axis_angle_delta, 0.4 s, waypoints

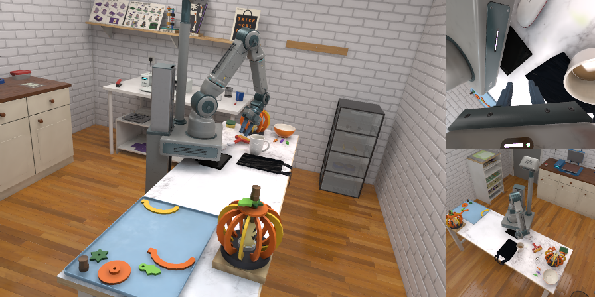R 288 108 153, -36 -44 -82, 72 42 -55, 33. Base. Camera 138 -1582 738, 3 92 -38, 99 2 11

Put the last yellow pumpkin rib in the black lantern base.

position: 0.4 -14.8 -1.2; rotation: 0.64 0.76 -0.07 16.2
base: 0.0 0.0 0.0
